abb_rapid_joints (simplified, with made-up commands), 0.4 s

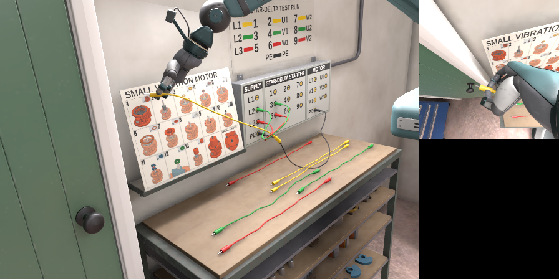R joints -49 41 73 28 93, 523 586 1303, -12 78 -61, 82 -27 -50, 1, tips 18 36 106, 18 57 108, 6 45 62. Torso joints 870. Camera -183 1025 1472, 72 -61 -33, -66 -74 -9
MoveAbsJ [-49.1,40.5,73.3,28.1,93.0], v10, fine, tool0;
g_MoveTo 0.6;
Set_thumb [17.8,35.6,105.6];
Set_index [18.5,57.1,107.6];
Set_middle [6.4,45.3,62.5];
Set_torso [870.1];

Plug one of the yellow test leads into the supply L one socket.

MoveAbsJ [-49.7,42.1,70.4,29.4,92.8], v30, fine, tool0;
g_MoveTo 0.0;
Set_thumb [18.8,40.7,103.5];
Set_index [19.5,51.7,104.5];
